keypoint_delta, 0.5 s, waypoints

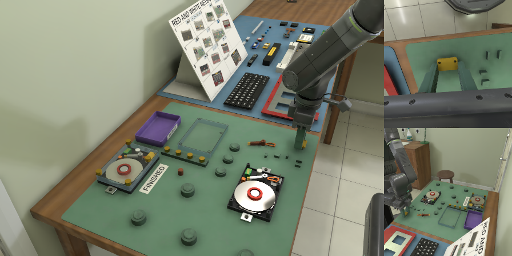R 295 595 747, 0 100 0, -44 0 -90, 33. Base. Camera 616, -1 59 81, 100 2 0

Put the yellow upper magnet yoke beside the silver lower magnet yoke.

R499493500486499470516499529 B500500500
